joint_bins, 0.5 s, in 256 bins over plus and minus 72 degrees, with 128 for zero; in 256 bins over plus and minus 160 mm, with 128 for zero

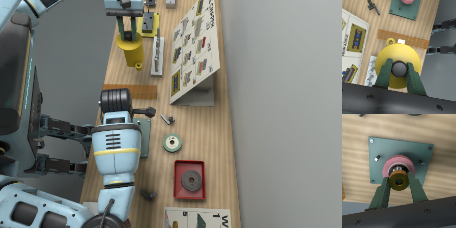R joints 110 35 -83 120 -90 96 79, 399 -114 94, 0 0 -100, 12 -99 0, 34. L joints 114 43 -61 104 111 -101 147, 449 158 254, -7 -34 -94, -98 20 0, 27. Torso joints 431. Camera 480 -383 777, 10 40 -91, 98 -18 3

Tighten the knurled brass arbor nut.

128 129 128 128 128 128 233 0 128 128 128 128 128 128 128 0 127
